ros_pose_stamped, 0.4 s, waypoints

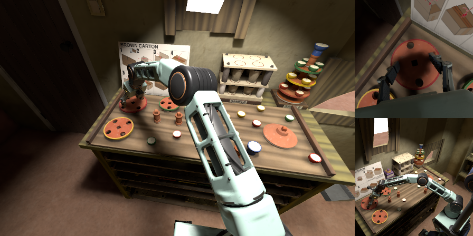R 653 493 53, 33 38 -86, 76 -66 0, 95. Base. Head 8 45. Camera 0 146 607, 70 10 -71, 14 -99 0
pose: {position: {x: 0.6528, y: 0.4933, z: 0.0526}, orientation: {x: -0.878, y: -0.401, z: -0.238, w: 0.108}}
gripper: {position: 0.0947}
base: {forward: 0.0000, left: 0.0000, turn_left: 0.000}
head: {pan: 0.136, tilt: 0.786}

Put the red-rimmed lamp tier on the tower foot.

pose: {position: {x: 0.6517, y: 0.4814, z: 0.0756}, orientation: {x: -0.886, y: -0.386, z: -0.237, w: 0.103}}
gripper: {position: 0.0830}
base: {forward: 0.0000, left: 0.0003, turn_left: 0.000}
head: {pan: 0.137, tilt: 0.788}
